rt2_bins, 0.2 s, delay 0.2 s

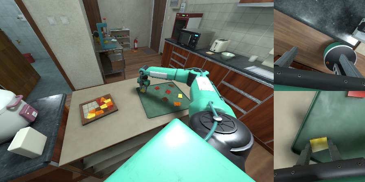R 607 -502 846, 0 -1 -100, -95 -30 0, 42. L 498 464 1057, 0 0 -100, 0 -100 0, 110. Base. Head -37 42. Camera 121 -51 1429, 59 -45 -67, -61 -79 0

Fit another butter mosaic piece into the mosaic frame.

0 128 128 134 128 128 128 179 128 128 128 128 128 128 0 128 128 128 128 128
